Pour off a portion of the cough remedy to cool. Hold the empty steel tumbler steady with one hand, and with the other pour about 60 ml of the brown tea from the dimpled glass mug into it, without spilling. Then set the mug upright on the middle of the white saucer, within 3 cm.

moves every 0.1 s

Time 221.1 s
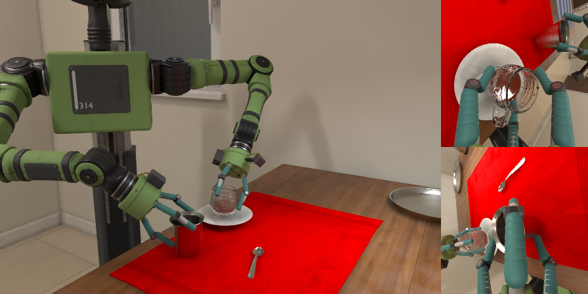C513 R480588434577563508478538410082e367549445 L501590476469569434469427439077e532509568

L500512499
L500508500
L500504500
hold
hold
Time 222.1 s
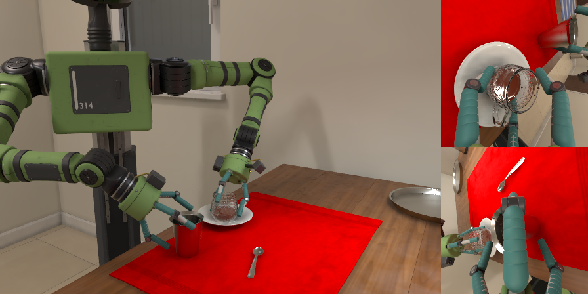C513 R480588434577563508478538410102e367549445 L501594476469569434469427439077e533511566

L500500500
hold
hold
hold
R499499500 L500499501
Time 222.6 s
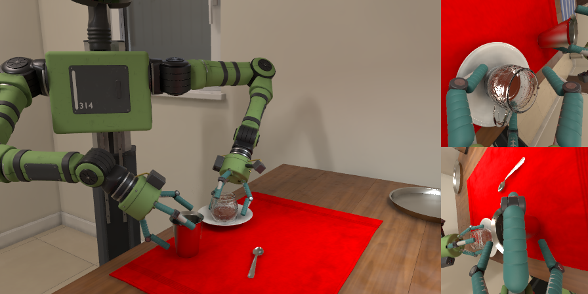C513 R480588434577563508478538410102e367549445 L501594476469569434469427439097e533511566

R497497500 L501496502
R492493499 L502491504
R487487499 L504485507
R482480498 L505478510
R477473498 L506470512
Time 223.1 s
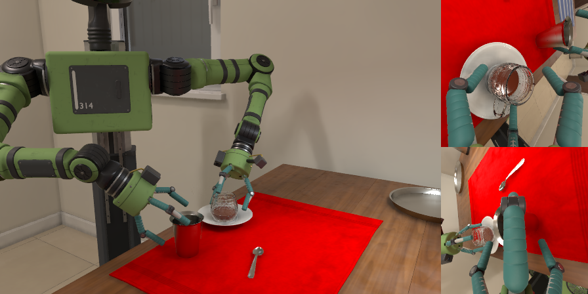C513 R476585434577563508478538410102e364548444 L502590478469569434469428438097e531507569

R475466498 L506463514500500500503
R475459498 L506458515500501501503
R477456498 L506457514
R480456498 L506458513
R484462498 L504464510499500500500e475497525
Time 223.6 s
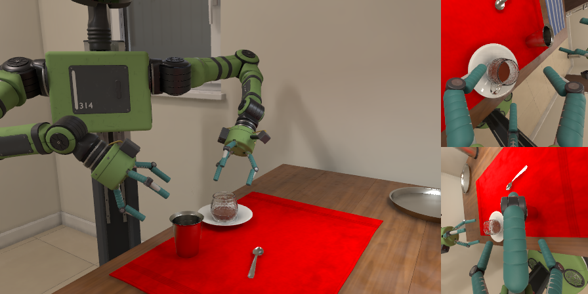C513 R467569433577563508478538410102e354541441 L505574484469569435469428438100e520503583

R488471498 L503472508e480500518
R493482499 L502482505
R496491500
hold
hold
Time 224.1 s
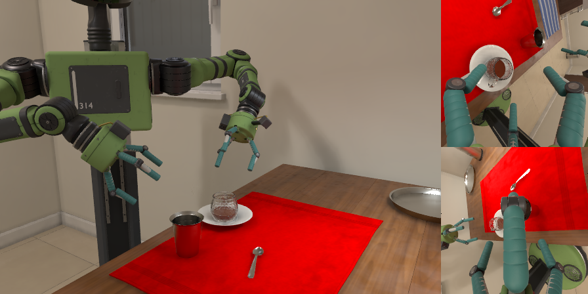C513 R463561432577563508478538410102e351537440 L506566486469569434469427439100e514503589

hold
hold
hold
hold
hold
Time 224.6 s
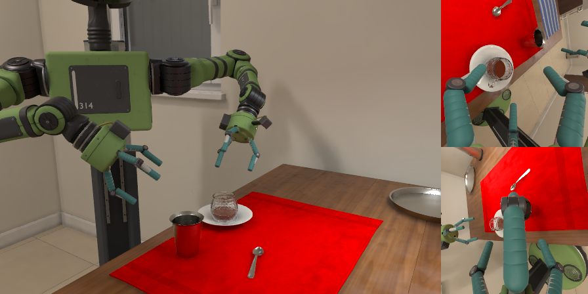C513 R463561432577563508479538410102e351537440 L506566486469568434469427439100e514503589

hold
hold
hold
hold
hold
